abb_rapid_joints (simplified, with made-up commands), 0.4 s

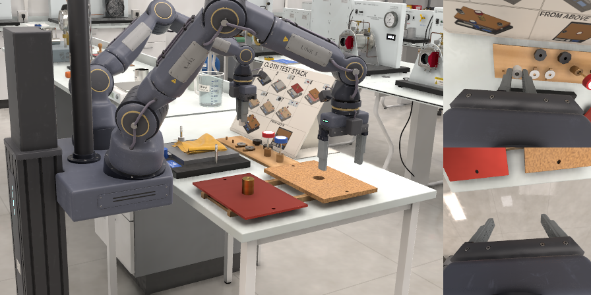R joints 38 26 9 79 -23 67 -112, 447 -499 162, 0 0 -100, 100 0 0, 100. L joints 6 52 14 67 -34 66 18, 602 207 98, 1 0 -100, 0 -100 0, 20. Torso joints 525. Base. Camera -478 -1538 593, 48 83 -28, 87 -49 2
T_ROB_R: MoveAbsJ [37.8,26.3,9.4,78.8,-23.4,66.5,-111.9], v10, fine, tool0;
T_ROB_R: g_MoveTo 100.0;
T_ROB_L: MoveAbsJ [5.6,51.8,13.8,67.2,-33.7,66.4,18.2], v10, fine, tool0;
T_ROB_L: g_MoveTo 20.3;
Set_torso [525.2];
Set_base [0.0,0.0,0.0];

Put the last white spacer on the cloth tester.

T_ROB_R: MoveAbsJ [37.7,26.2,9.4,78.7,-23.4,66.7,-111.9], v10, fine, tool0;
T_ROB_L: MoveAbsJ [0.2,43.0,15.0,79.0,-32.6,66.5,26.5], v300, fine, tool0;
T_ROB_L: g_MoveTo 12.8;
Set_torso [524.4];
